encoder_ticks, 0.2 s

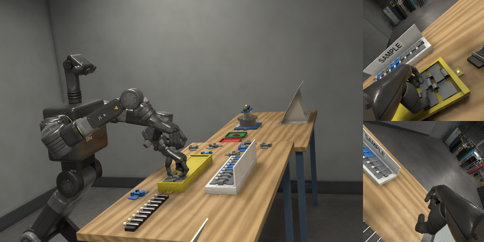R joints 94 55 -65 70 79 -78 4, 601 -401 231, 0 0 -100, 99 17 0, 21, tips 17 22 106, 17 73 107, 6 44 74, -10 40 66, -22 39 60. L joints 80 6 -86 89 41 -84 80, 507 -90 32, 0 -2 -100, -100 7 0, 9, tips 18 -30 107, 18 -61 108, 6 -45 63, -10 -42 56, -22 -42 51. Torso joints 291. Base. Camera 1077 -1671 580, -31 93 -18, 95 30 -11
3116,2669,1308,2850,2943,1162,2095,21,17,22,106,17,73,107,6,44,74,-10,40,66,-22,39,60,2953,2113,1071,3057,2512,1094,2960,9,18,-30,107,18,-61,108,6,-45,63,-10,-42,56,-22,-42,51,291,0,0,2048

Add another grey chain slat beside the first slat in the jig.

3116,2668,1308,2849,2943,1162,2095,22,17,21,106,17,73,107,6,44,74,-10,40,67,-21,40,59,2953,2097,1073,3039,2518,1096,2951,0,18,-35,104,19,-54,104,6,-45,63,-10,-43,56,-21,-42,51,291,0,0,2048
